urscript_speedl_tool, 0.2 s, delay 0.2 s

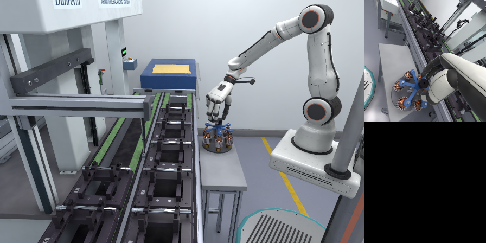R 205 545 1146, -1 100 1, -75 0 -66, 48, tips 21 32 176, 34 100 178, 9 101 178, -14 56 91, -30 56 83. Base. Camera 1494, 0 44 90, 100 -1 0

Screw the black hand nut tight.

speedl(in_tool([-0.005, 0.002, 0.003, -0.03, -0.03, -2.21]), a=5)
rq_move(166)
set_thumb([0.000, 0.000, 0.000])
set_index([0.000, 0.000, 0.000])
set_middle([0.000, 0.000, 0.000])
set_ring([0.000, 0.002, 0.005])
set_little([0.000, 0.000, 0.000])
set_base([0.000, 0.000, 0.00])
